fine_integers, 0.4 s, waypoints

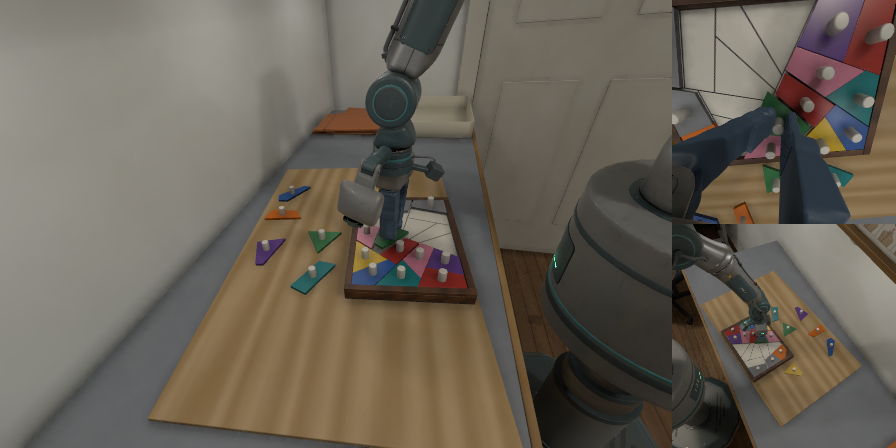R 447 180 55, 0 3 -100, -14 99 3, 12. Base. Camera 222 606 428, 52 -62 -59, -80 -59 -8
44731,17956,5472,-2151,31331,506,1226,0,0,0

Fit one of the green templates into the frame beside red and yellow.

44798,18787,4600,-2146,31318,544,834,17,-16,-1
